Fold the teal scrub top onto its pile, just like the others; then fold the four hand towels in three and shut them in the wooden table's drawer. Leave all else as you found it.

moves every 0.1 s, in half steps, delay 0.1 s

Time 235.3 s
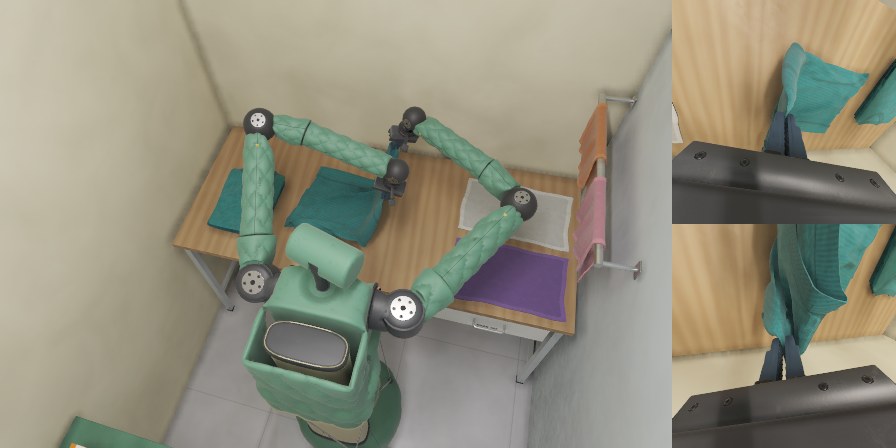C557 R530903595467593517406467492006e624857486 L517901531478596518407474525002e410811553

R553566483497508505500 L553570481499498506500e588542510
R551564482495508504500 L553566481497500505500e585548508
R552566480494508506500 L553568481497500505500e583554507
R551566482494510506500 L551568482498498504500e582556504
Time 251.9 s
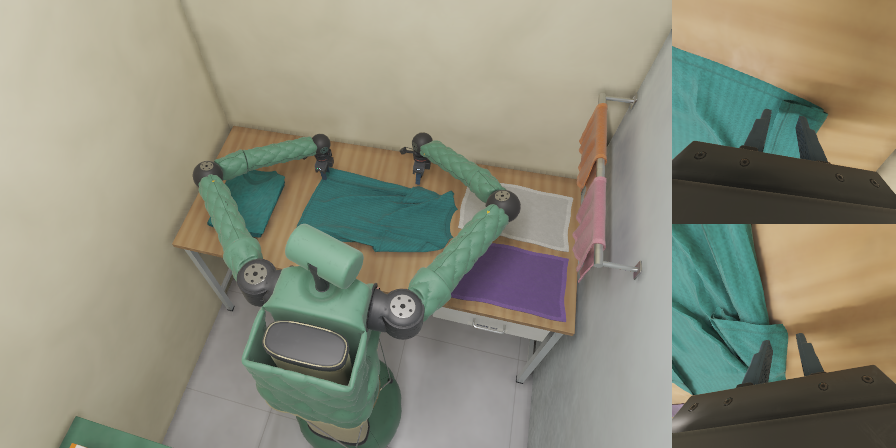C557 R554959598496599484526517595034e614871498 L447960613500600500527500596036e341873551

R500534491 L500528496
R501524494500500500500 L503518499
R499516493 L501512498
R498510495 L501506498
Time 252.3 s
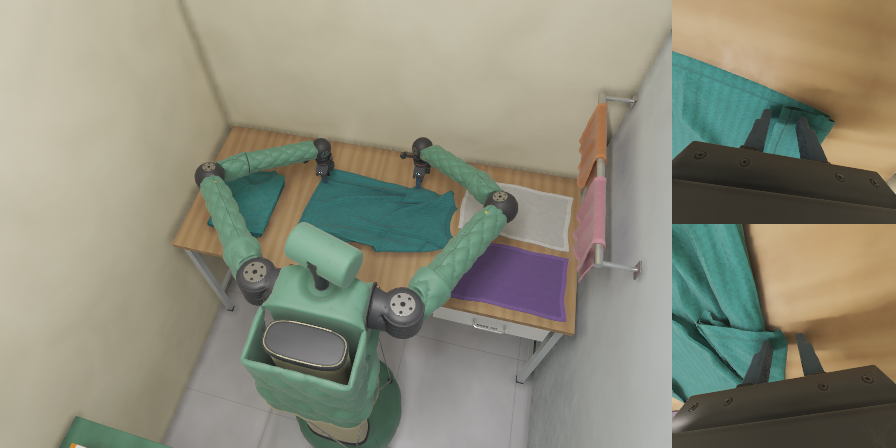C557 R554967597496598483526517595034e613874498 L447966613500600500527500596036e342876551

L499500497
hold
hold
hold
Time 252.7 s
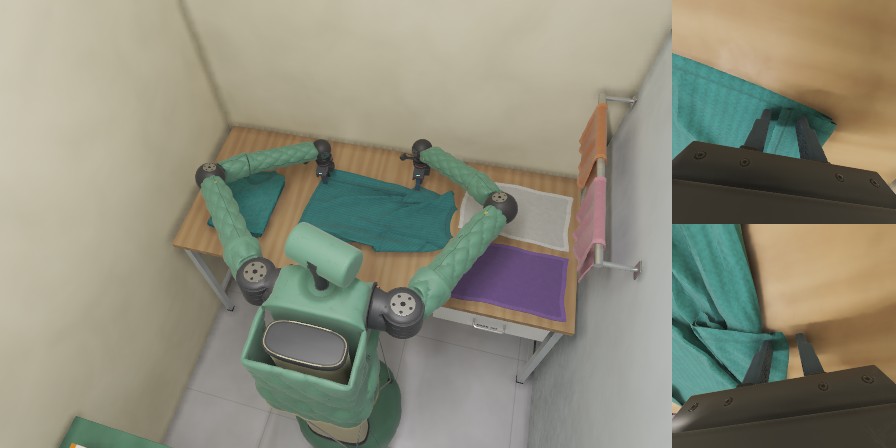C557 R553967597496598483526517595034e613875498 L447967613500600500527500596036e342876551

R500496496500500500496 L503498499500500500494
R501496494500500500491 L504496502500500500489
R499496493 L503496504
R499496493500500500495 L501496503500500500494
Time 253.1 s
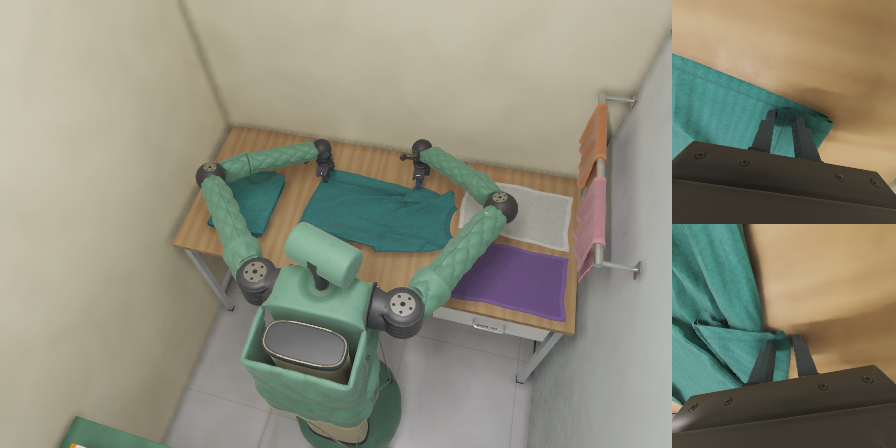C557 R553967596496598483526517595025e614875498 L448967614500600500527500596025e342876551

R499496493 L502496501
R499496493500500500495 L504496502500500500495
R499496493 L503498504
R499496493500500500494 L501498503500500500496
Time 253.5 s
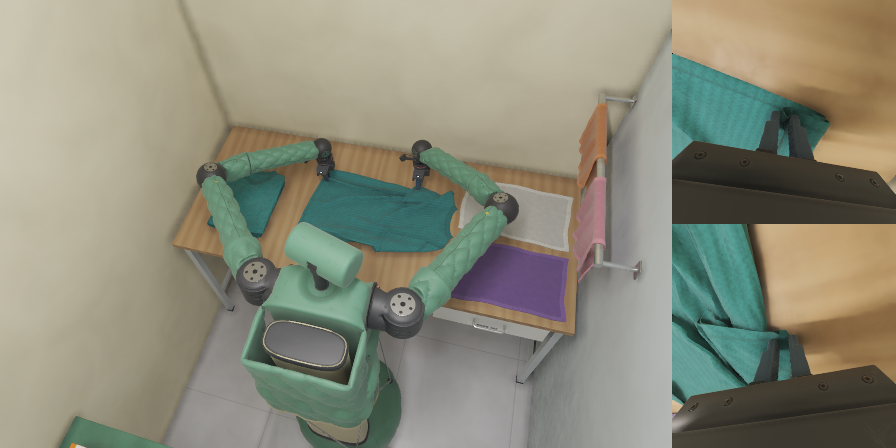C557 R553967595496598483526517595015e614874497 L448967615500600500527500596014e343876551

R499496493 L502496501
R499496493500500500497 L504496502500500500497
R499496493 L503496504
R499496493 L503496504502500501495
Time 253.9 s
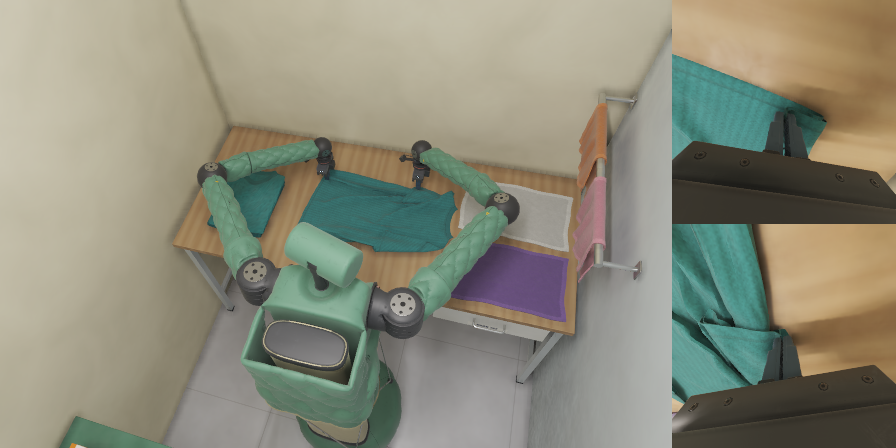C557 R553967594496598483526518595001e615874497 L448967616500600499527500596004e343876552

R499496493
R499496493 L502498501
L502498501
hold
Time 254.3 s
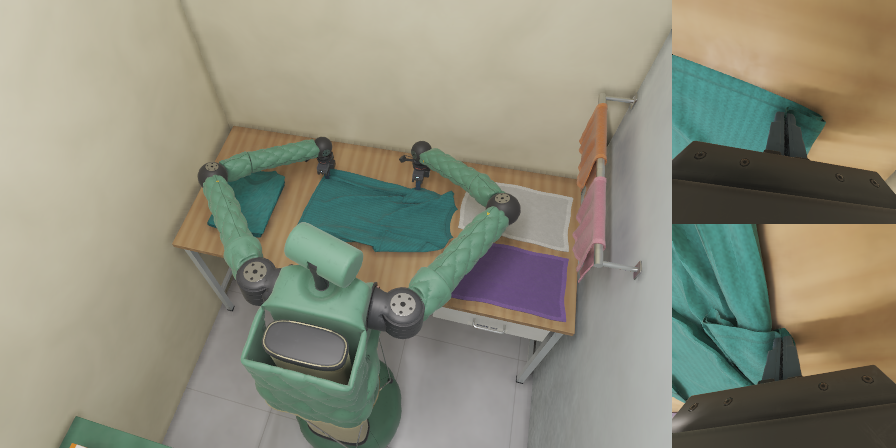C557 R553966593496598483526518595001e615874496 L448967616500600500527500596003e344876552

hold
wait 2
R501492498502500501507
R502488501502500501518
R505484503
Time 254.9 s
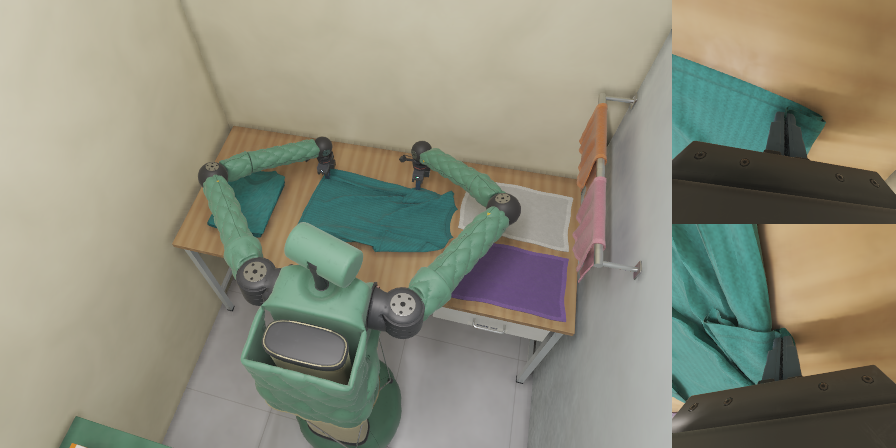C557 R553965594496599483526517595019e616874496 L448967616500600500527500596003e344876552

R506484506500500500518
R507492504
R505500503500500500506
R506508501
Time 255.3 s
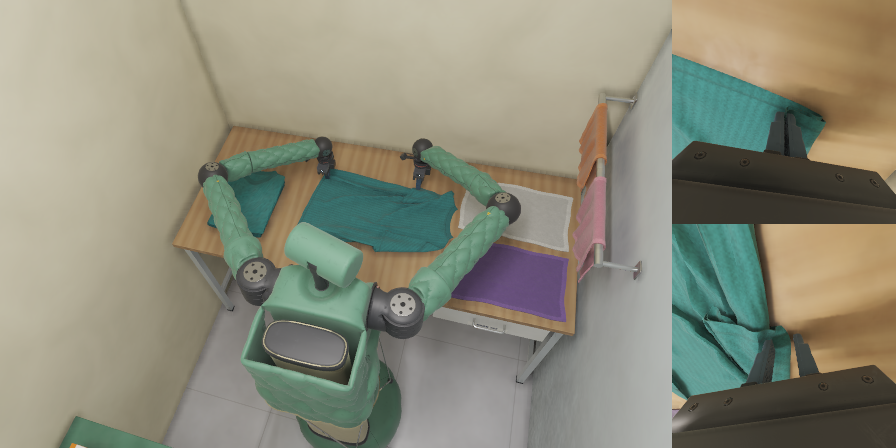C557 R554965595496599483526517595034e615873496 L448967616500600500527500596003e344876552

R504510500
R504510497
R501510498
R501508498
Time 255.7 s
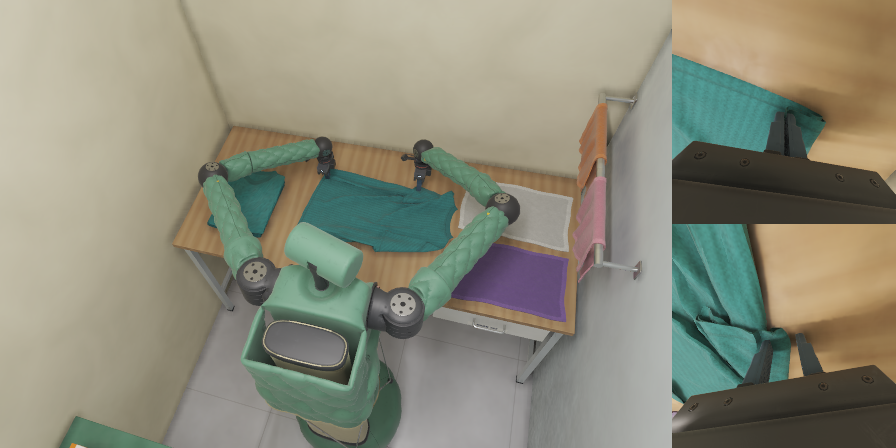C557 R554967595496598483526517595034e615875497 L448967616500600500527500596003e344876552

R499504497
hold
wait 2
R500502496500500500495
R499502493500500500490
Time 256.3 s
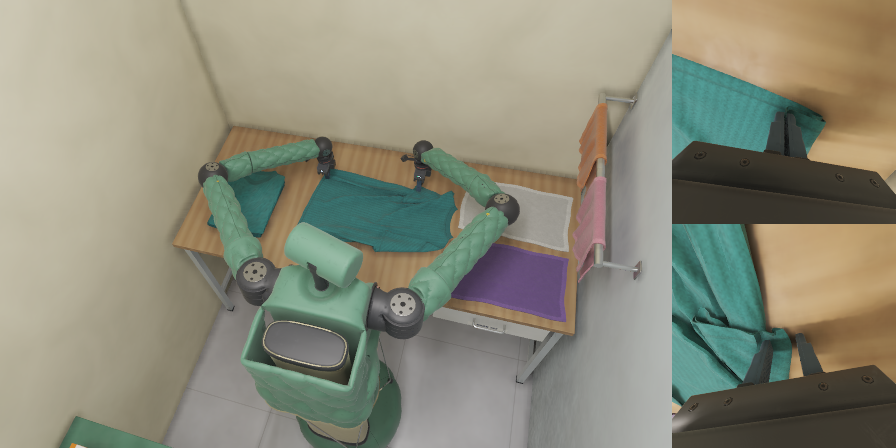C557 R554968595496599484526517595034e615875497 L448967616500600500527500596003e344876552

hold
R499502490497500501485
R498502487
R499500490500500500494
